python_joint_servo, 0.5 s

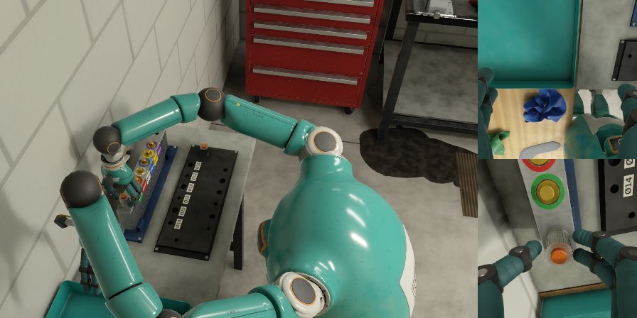R joints 122 36 -84 61 107 -92 -124, 590 -42 131, -1 1 -100, -99 10 1, 33, tips 0 -26 146, 12 24 146, -12 24 146. L joints 138 74 -79 84 -62 114 -44, 469 257 335, 0 0 -100, 0 -100 0, 126, tips 0 75 145, 12 -74 147, -12 -74 147. Torso joints 428. Base. Camera 42 757 1305, 17 -65 -74, -97 -24 -1
right.servo_j([2.133, 0.628, -1.473, 1.057, 1.873, -1.602, -2.159])
right.gripper.move(0.033)
right.move_thumb(0.000, -0.026, 0.146)
right.move_index(0.012, 0.024, 0.146)
right.move_middle(-0.012, 0.024, 0.146)
left.servo_j([2.404, 1.295, -1.375, 1.471, -1.083, 1.997, -0.762])
left.gripper.move(0.126)
left.move_thumb(0.000, 0.075, 0.145)
left.move_index(0.012, -0.074, 0.147)
left.move_middle(-0.012, -0.074, 0.147)
torso.move(0.428)
base.move(0.000, 0.000, 0.000)

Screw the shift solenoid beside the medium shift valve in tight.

right.servo_j([2.133, 0.628, -1.473, 1.057, 1.873, -1.602, -2.157])
right.gripper.move(0.019)
right.move_thumb(0.000, -0.019, 0.145)
right.move_index(0.012, 0.017, 0.146)
right.move_middle(-0.012, 0.018, 0.146)
